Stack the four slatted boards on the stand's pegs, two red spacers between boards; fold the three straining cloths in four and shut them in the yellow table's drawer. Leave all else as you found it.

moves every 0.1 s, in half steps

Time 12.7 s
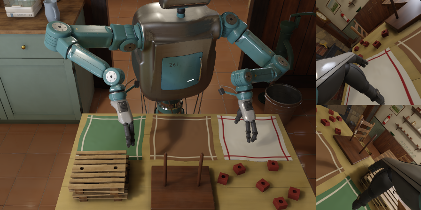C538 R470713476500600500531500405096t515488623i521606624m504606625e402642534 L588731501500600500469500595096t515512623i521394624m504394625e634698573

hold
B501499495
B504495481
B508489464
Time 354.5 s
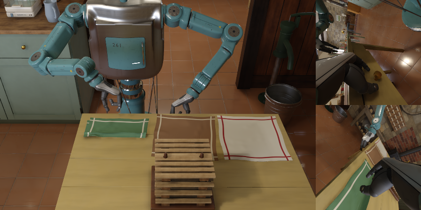C538 R449725527500597474600501501016t515525624i515569625m506543574e364693570 L524759545501582443600500502029t515484624i515423626m507456574e587679616

L500508494
L500510496
L500512496
L500510494
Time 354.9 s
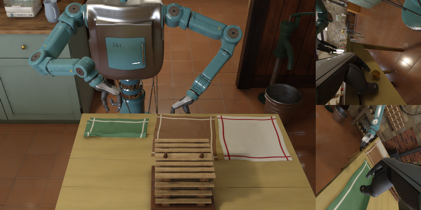C538 R449725527500597474600501501016t515525624i515569625m506543574e364693570 L524761544501582443600500502028t515483624i515424626m507456574e587681615

L500510494
L500510496
L502510496
L502512494
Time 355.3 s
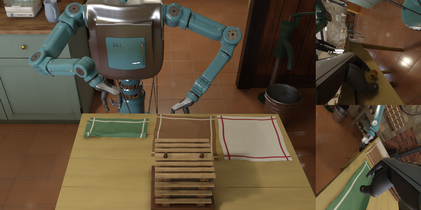C538 R449725527500597474600501501016t515525624i515569625m506543574e364693570 L524763543501582443600500502028t516483624i516424626m507456574e586682614

L500510494
hold
Lt498499500
Li499500499
hold
L500502496496500500500t498496500i499504500
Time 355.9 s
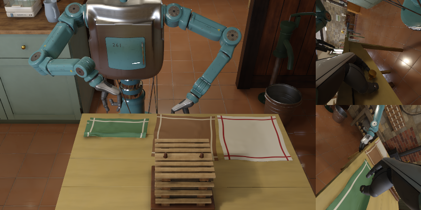C538 R449725527500597474600501501016t515525624i515569625m506543574e364693570 L524764543501582443600500501028t516483624i515424625m507456574e586683614

L499502497485500500500t499496500i500505500m500500499
L501502498478500500500t500490499i501510499m500500497
L500502494476500501500t500485497i502515497
L499502493478500500500t499486497i501514497m500500497e500518515
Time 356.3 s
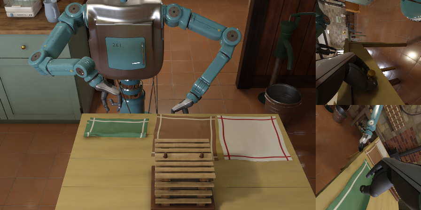C538 R449725527500597474600501501016t515525624i515569625m506543574e364693570 L524765543501573432600500501011t518472623i517436623m507456572e586683615

L500500494487500499500t498489497i500510498m500500497
Lt498492498i500506499m500500497
L498498495t498494499i500504500m500500497
Lt498494499i500504499m500500497
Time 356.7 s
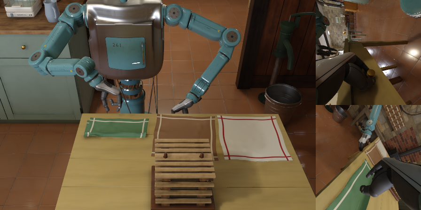C538 R449725527500597474600501501016t515525624i515569625m506543574e364693570 L524765543501571430600500501001t518465622i517442623m507456568e586685617

Lt498494499i500505499m500500497
Lt499492499i501506499m500500497
Lm500500497
Lt499491498i501506498
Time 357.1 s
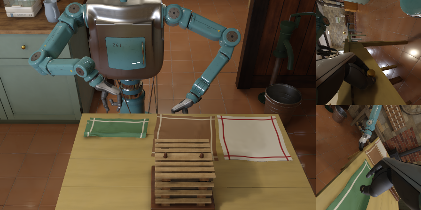C538 R449725527500597474600501501016t515525624i515569625m506543574e365693570 L524765543501571430600500501000t518465623i517443623m507456565e586685618

Li500507498m500499498
hold
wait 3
L498498495
L498498499
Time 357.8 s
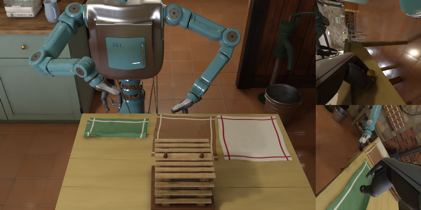C538 R449725527500597474600501501016t515525624i515569625m506543574e364693570 L524765543501571430600500501001t517465623i516443623m507455563e586685618

L498498504
L499498508
L499498513
L498498516
